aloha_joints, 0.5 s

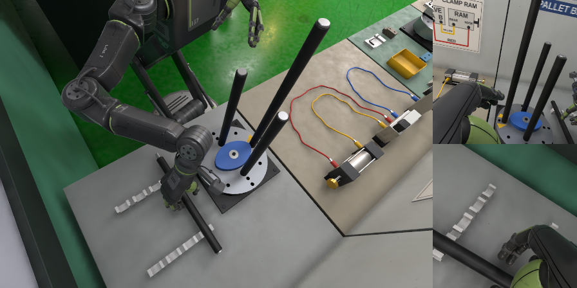R joints 73 65 -67 89 -123 102 -58, 507 -474 80, 22 19 -96, -16 -96 -23, 36, tips 15 22 124, 23 72 125, 6 72 126, -10 40 66, -21 39 60. L joints 110 12 -70 137 58 -97 149, 307 -106 315, 21 -73 -65, -98 -17 -12, 96, tips 15 12 123, 21 -106 124, 4 -106 125, -13 -107 122, -28 -104 102. Torso joints 381. Base. Camera 609 -559 721, -23 38 -90, 73 68 10
[1.923, 0.213, -1.215, 2.397, 1.011, -1.685, 2.597, 1.00, 0.015, 0.012, 0.123, 0.021, -0.106, 0.124, 0.004, -0.106, 0.125, -0.013, -0.107, 0.122, -0.028, -0.104, 0.102, 1.282, 1.129, -1.171, 1.552, -2.144, 1.780, -1.015, 0.37, 0.015, 0.022, 0.124, 0.023, 0.072, 0.125, 0.006, 0.072, 0.126, -0.010, 0.040, 0.066, -0.021, 0.039, 0.060, 0.381, 0.000, 0.000, 0.000]

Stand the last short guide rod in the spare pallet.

[1.921, 0.213, -1.218, 2.398, 1.008, -1.684, 2.598, 1.00, 0.015, 0.012, 0.123, 0.021, -0.106, 0.124, 0.004, -0.106, 0.125, -0.013, -0.107, 0.122, -0.028, -0.104, 0.102, 1.305, 1.084, -1.226, 1.465, -2.118, 1.797, -1.050, 0.37, 0.015, 0.021, 0.124, 0.023, 0.072, 0.126, 0.006, 0.073, 0.126, -0.010, 0.040, 0.066, -0.021, 0.039, 0.060, 0.381, 0.000, 0.000, 0.000]
